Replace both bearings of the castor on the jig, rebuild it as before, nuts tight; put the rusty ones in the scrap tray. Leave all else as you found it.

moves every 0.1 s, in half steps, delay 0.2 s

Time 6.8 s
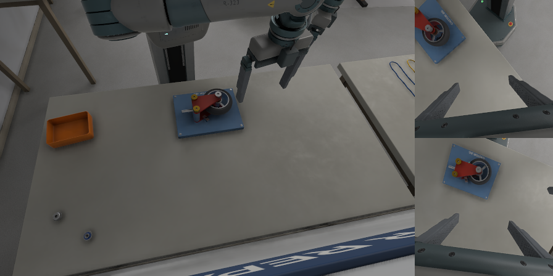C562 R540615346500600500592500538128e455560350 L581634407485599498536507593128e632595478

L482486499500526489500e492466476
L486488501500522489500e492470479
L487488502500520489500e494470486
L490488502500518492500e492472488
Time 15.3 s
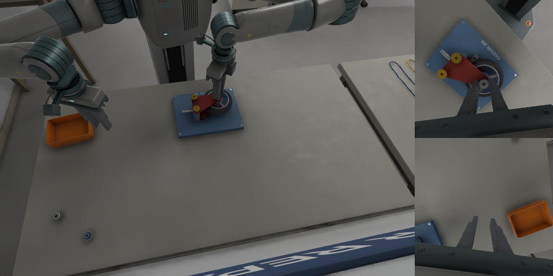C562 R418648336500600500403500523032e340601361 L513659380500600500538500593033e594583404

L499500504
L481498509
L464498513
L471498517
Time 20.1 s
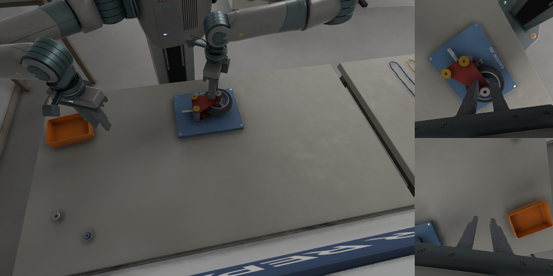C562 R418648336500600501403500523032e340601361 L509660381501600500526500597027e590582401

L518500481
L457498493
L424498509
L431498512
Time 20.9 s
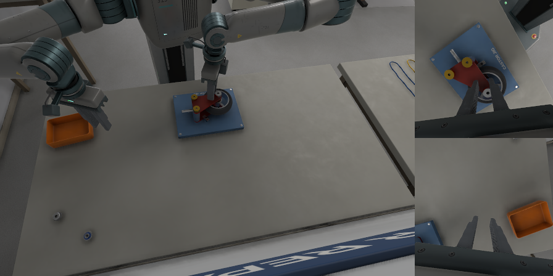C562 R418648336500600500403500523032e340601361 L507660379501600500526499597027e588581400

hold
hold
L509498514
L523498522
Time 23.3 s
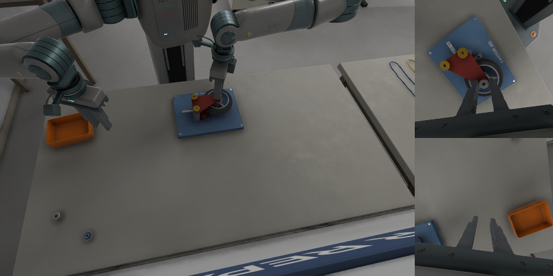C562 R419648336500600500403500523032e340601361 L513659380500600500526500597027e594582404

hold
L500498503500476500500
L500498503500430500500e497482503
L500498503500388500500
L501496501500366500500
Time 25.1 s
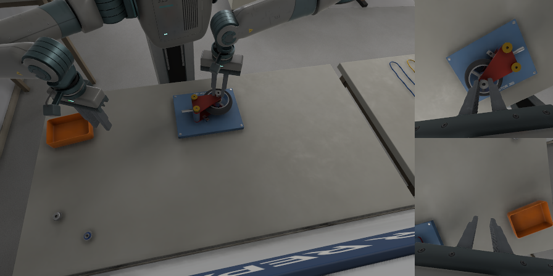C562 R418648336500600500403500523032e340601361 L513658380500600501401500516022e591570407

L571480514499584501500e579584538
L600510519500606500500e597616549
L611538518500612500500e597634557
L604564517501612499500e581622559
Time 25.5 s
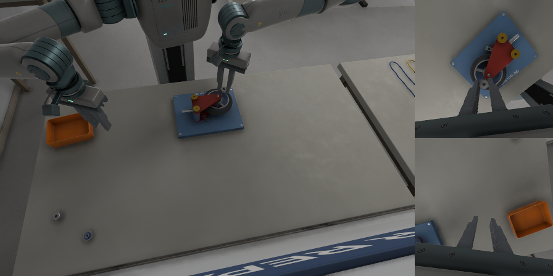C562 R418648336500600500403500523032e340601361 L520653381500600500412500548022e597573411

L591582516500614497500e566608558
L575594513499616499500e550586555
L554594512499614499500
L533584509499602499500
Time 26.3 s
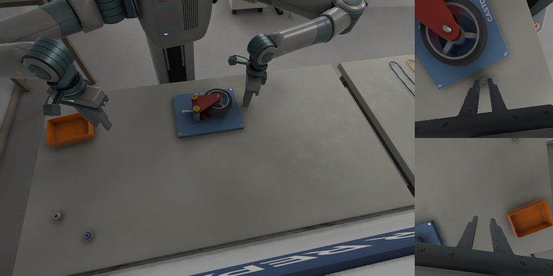C562 R419648336500600500403500523032e340601361 L544679385500600500515500599022e617606427

hold
hold
L500498503
hold
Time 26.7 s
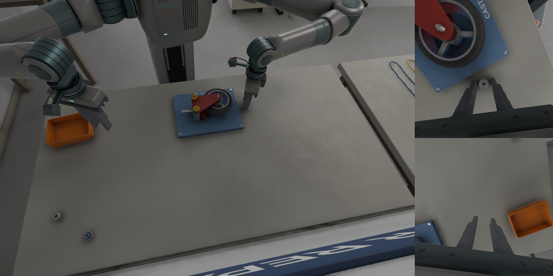C562 R418648336500600500403500523032e340601361 L544681385500600500517500599036e617608427

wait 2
L501484501
L497468500500502500500
L484438499500522500500
L465414497500544500504
L436396492499570501500
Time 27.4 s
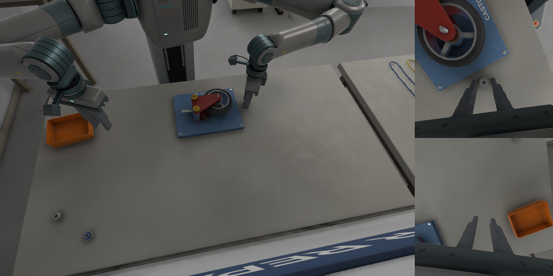C562 R419648336500600500403500523032e340601361 L544677385500600500518500598036e617606427

L410394488500586500500
L386410484500596500500e414440407
L370430481500598500500
L358458480500598500500
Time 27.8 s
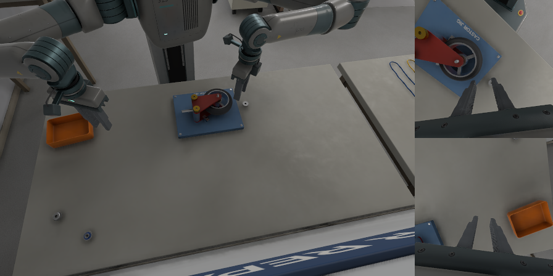C562 R419648336500600500403500523032e340601361 L532660383500600500557500582040e611597419

L353480479500598500500
L361494483500598500500
L376500483500594503500
L406498489500584503500
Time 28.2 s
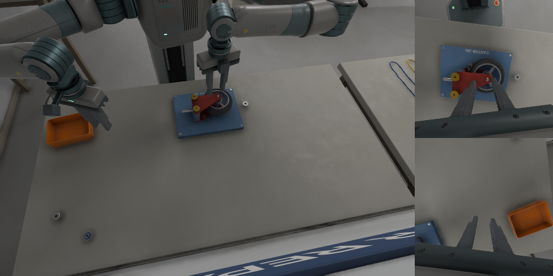C562 R418648336500600500403500523032e340601361 L508653378501600500593499536040e592590400

L438498494500568503500e445508468
L469500498499544501500
L489500500
hold
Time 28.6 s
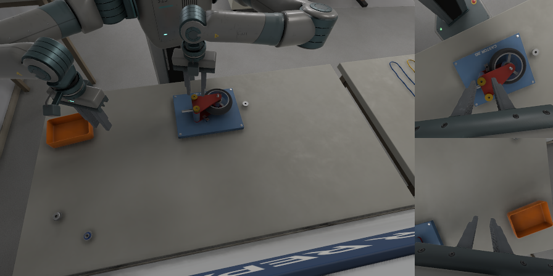C562 R418648336500600500403500523032e340601361 L492653376501600500599500488040e575592389

hold
hold
L500506503
L500514503
L500522503
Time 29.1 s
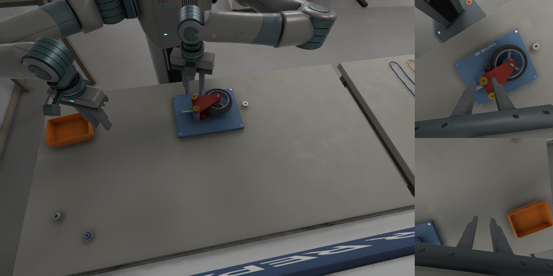C562 R418648336500600500403500523032e340601361 L491653376500600500598500482040e574592388

L501526501
L501524501
L501520501
L500512503
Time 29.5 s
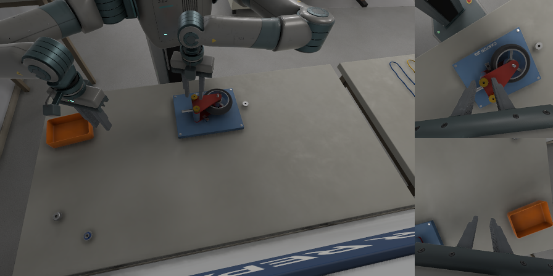C562 R418648336500600500403500523032e340601361 L491657376500600500598500483040e574595388

L502506504
hold
hold
L501498501500500500460
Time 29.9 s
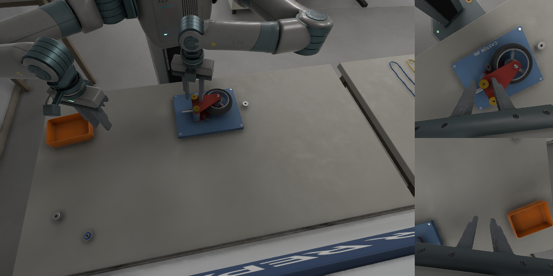C562 R418648336500600500403500523032e340601361 L491660376500600500598500483040e574597388

hold
hold
hold
hold
hold
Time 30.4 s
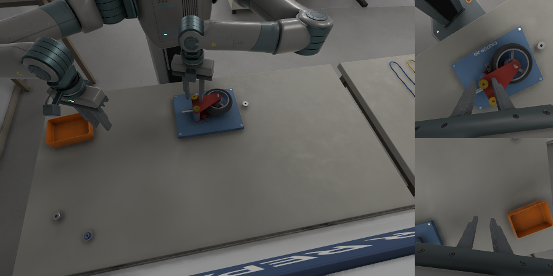C562 R418648336500600500403500523032e340601361 L491660376500600500598500483040e574597388

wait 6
L503498503
hold
hold
L504498504500454500500
L504498504500406500500
L503498503500372500500
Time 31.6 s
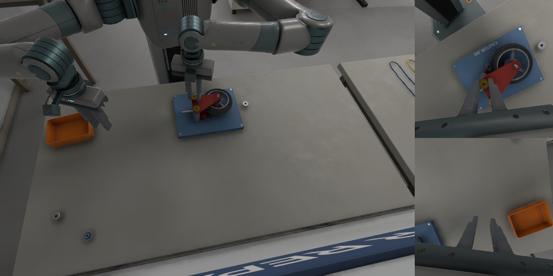C562 R418648336500600500403500523032e340601361 L491660376500600500598500482022e574597388

L503498503500362500500
L503498503500362500500e500476503
L503498503500360500500
L503498503500360500500
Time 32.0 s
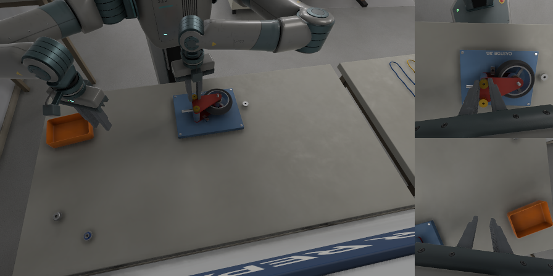C562 R418648336500600500403500523032e340601361 L491660376500600500590500544022e575595388

L503498503500368500510
L503498503500408500505
L503498503500452500500
hold
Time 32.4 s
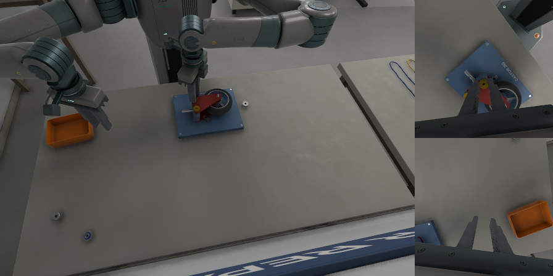C562 R418648336500600500403500523032e340601361 L491660376500600500528500596022e575591389

hold
hold
L497500503
L477500504
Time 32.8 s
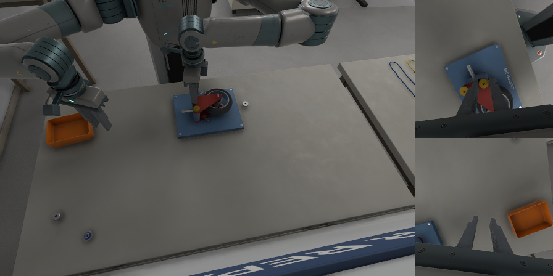C562 R418648336500600500403500523032e340601361 L491660376500600500508500600027e575590389

L461500507
L468498511e468492487
L498498514
L546498510
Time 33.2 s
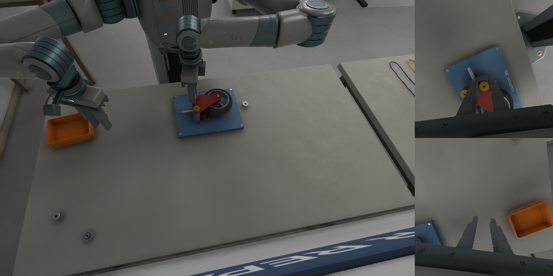C562 R419648336500600500403500523032e340601361 L488660376500600500508500600027e572590388

L578498501
L568498492
L525498485
L463498487
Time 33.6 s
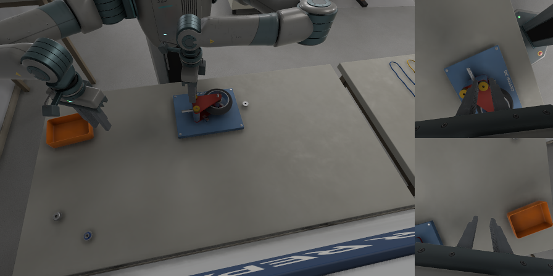C562 R418648336500600500403500523032e340601361 L491660376500600499508501600028e576589390

L423498497
L435498514
L478500521
L539500517
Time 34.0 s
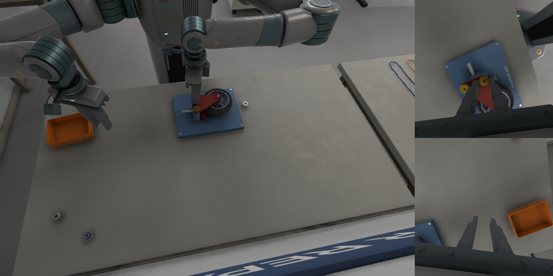C562 R419648337500600500403500523032e340601361 L491660375500600500508500600028e574590389

L578498507
L565498492
L525498485
L463498487
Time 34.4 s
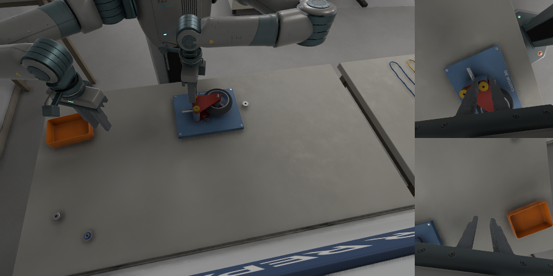C562 R418648336500600501403500523032e340601360 L491660376500600499508501600028e576590390

L425498496e431490466
L435498514
L478498521
L539500517
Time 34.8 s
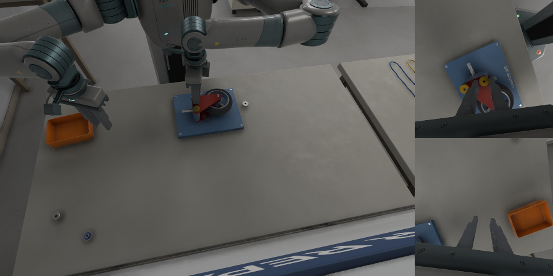C562 R419648337500600500403500523032e340601361 L491660375500600500508500600028e574590389

L578498507
L565498492
L525498485
L461498486
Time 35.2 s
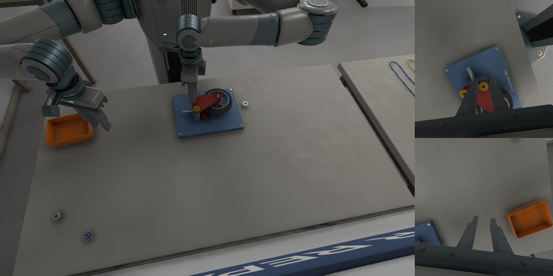C562 R418648336500600501403500523032e340601360 L491660376500600499508501600028e576589390

L425498496
L435500514
L477500519
L537500516
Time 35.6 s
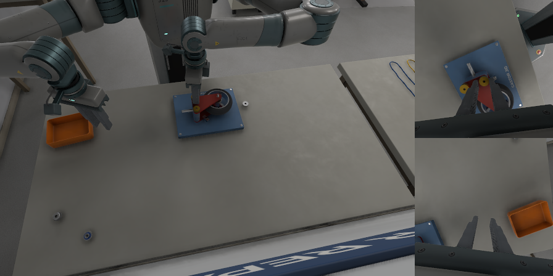C562 R419648337500600500403500523032e340601361 L491660375500600501508499600028e573590389

L578498507
L566498493
L525498485
L463498487
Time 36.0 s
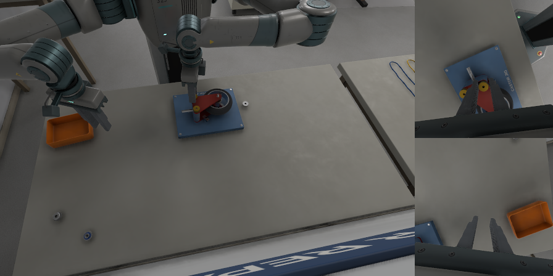C562 R418648336500600501403500523032e340601360 L491660376500600499508501600028e576590390

L425498496e426492465
L435498514e442490474
L477498519e481490494
L537500516
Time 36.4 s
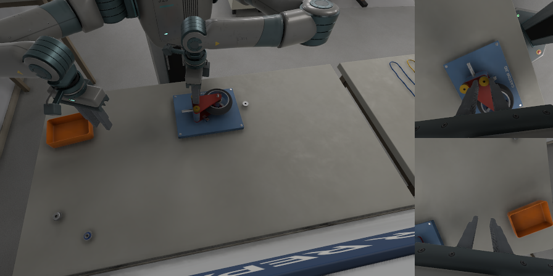C562 R419648337500600500403500523032e340601361 L491660375500600500508499600028e574590389

L578498507
L566498493
L525498485
L461498486
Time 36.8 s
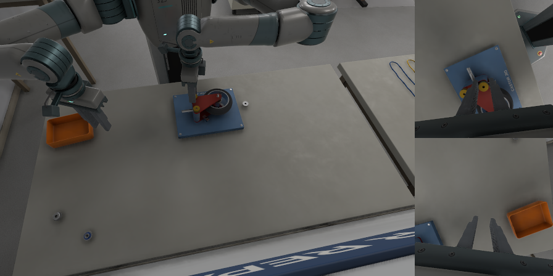C562 R418648336500600501403500523032e340601360 L491660376500600499508501600028e576589390

L423498497
L435500514
L477500519
L540500515
